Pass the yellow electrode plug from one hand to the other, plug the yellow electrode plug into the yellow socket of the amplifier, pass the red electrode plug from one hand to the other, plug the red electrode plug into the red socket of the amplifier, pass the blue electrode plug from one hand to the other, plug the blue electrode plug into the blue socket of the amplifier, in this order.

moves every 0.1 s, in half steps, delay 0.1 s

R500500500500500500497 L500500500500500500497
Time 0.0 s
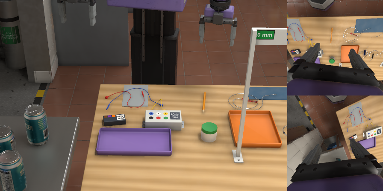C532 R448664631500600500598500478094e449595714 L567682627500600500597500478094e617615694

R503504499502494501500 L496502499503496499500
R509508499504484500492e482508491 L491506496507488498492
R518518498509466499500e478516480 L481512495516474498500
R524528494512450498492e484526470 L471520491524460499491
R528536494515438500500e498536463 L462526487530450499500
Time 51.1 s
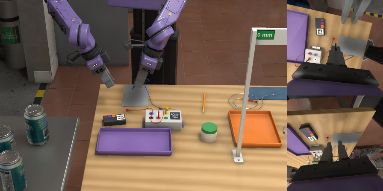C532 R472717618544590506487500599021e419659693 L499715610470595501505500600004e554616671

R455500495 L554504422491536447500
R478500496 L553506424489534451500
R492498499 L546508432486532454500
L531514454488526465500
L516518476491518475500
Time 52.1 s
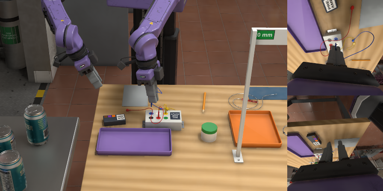C532 R464717617543590506487500599021e416658694 L512718591516598494538500593004e538639667

hold
hold
hold
hold
hold
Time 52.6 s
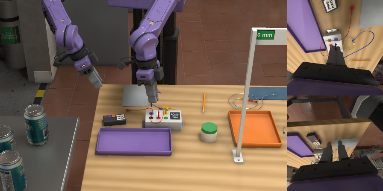C532 R464717617543590506487500599021e416658694 L512718591516599494538500593004e538639667

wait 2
L499512502
L499522502
L499530502
L498528499
L500526500
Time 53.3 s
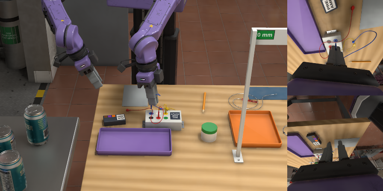C532 R464717617543590506487500599021e416658694 L512722592516599494538500593004e537642667

L500520500
L500514500
L500512500
L499510502
L499508502
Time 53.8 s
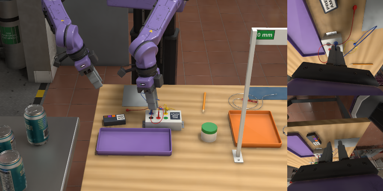C532 R464717617543590506487500599021e416658694 L512726591516598493538500593004e537644667

hold
hold
L499510502
L499514502
L500520500
L500520500
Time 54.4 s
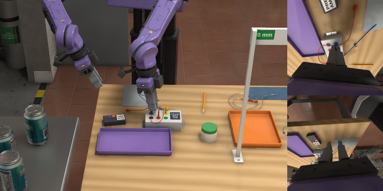C532 R464717617543590506487500599021e416658694 L512726591516598493538500593004e537645666

L500520500
hold
hold
hold
hold
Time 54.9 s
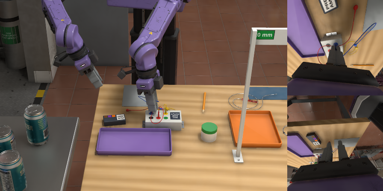C532 R464717618543590505487500599021e416658694 L512727591516598493538500593004e537646666

L499510502
L499504502
L499500502
L499496502
L499494502500500500500
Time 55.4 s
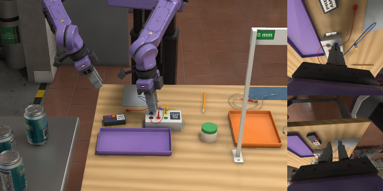C532 R464717617543590506487500599021e416658694 L512727591516598493538500593004e537645666

hold
hold
hold
L499498502
hold
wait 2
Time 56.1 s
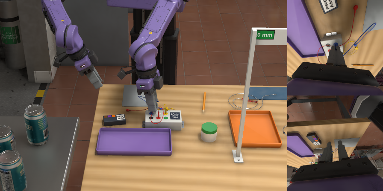C532 R464717617543590506487500599021e416658694 L512727591516598493538500593004e537645667

L500500500500500500500
hold
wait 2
L500500500500500500510
hold
hold
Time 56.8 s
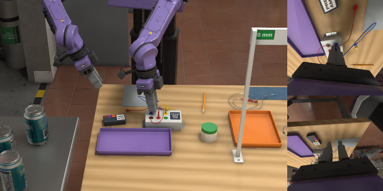C532 R464717617543590506487500599021e416658694 L512727591516598493538500593014e537645667

hold
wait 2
R500500500500500500538 L499484502
L499466502
L499436502
L503416503502500501513
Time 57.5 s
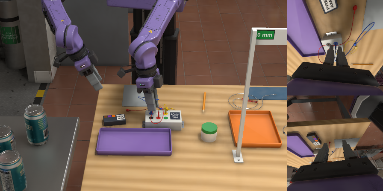C532 R464717617543590506487500599059e416658694 L511723591516598493538500593014e537641667

L514398508
L528394517500500500525
L547406529
L558426538500500500508
L553452536
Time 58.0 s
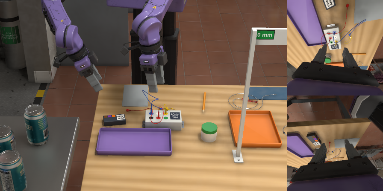C532 R464718617543590506487500599059e416658694 L516704594516598492538501593052e540624671

L537470525
L519486512503500499500
hold
hold
hold
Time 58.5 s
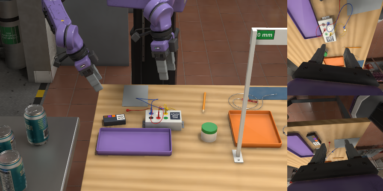C532 R464717617543590506487500599059e416658694 L523696599516598493538500592060e544613675

hold
hold
hold
hold
hold
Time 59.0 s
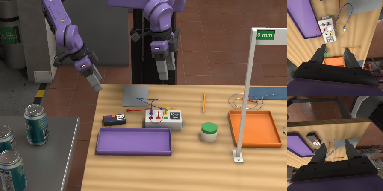C532 R464717617543590506487500599059e416658694 L523696599516598493538500593060e544613675

hold
hold
hold
hold
hold
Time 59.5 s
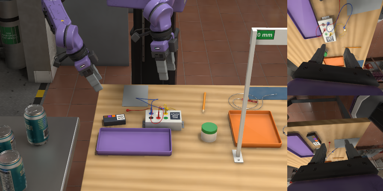C532 R464717617543590506487500599059e416658694 L523696599516598493538500593060e544613675

hold
hold
hold
hold
hold
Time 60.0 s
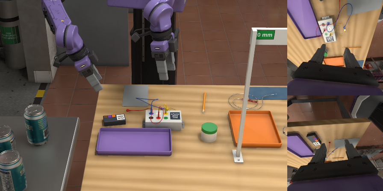C532 R464717617543590506487500599059e416658694 L523696599516598493538500593060e544613675

done
